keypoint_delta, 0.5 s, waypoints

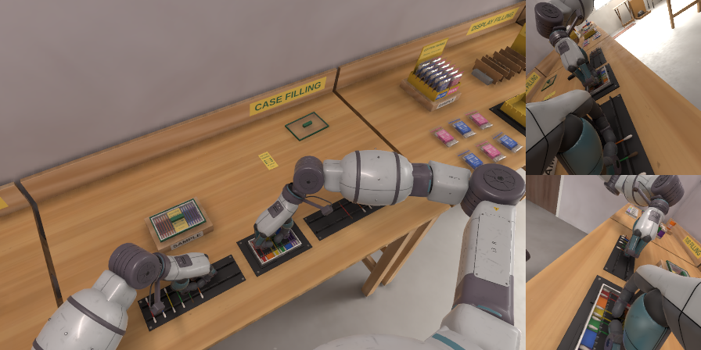R 63 1014 543, 4 100 -6, -89 1 -45, 0, tips 24 45 133, 27 72 135, 9 54 89. L -146 1015 411, 1 100 -1, -82 0 -57, 0, tips 24 -49 132, 28 -66 134, 9 -54 86. Base. Camera 1025, 3 79 62, 100 -3 0

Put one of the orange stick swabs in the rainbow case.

R510483505t500500500i500500500m500500503 L507484505t501499500i500500500m500500498 B500500500
